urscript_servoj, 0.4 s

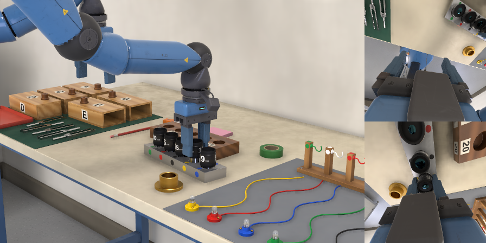R joints 10 33 50 0 -83 -87, 606 -313 54, -1 0 -100, 97 -23 -1, 37. L joints -33 29 85 0 -114 33, 511 -68 218, 0 0 -100, 0 -100 0, 94. Torso joints 781. Camera -476 -1202 533, 73 63 -28, 65 -76 0
servoj([0.1821, 0.5673, 0.8684, -0.0020, -1.4408, -1.5235]) # right
rq_move(155) # right
servoj([-0.5823, 0.5133, 1.4796, 0.0000, -1.9931, 0.5829]) # left
rq_move(0) # left
set_torso([0.781])

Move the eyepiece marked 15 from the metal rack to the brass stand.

servoj([0.1830, 0.5288, 1.1047, -0.0022, -1.6364, -1.5247]) # right
rq_move(255) # right
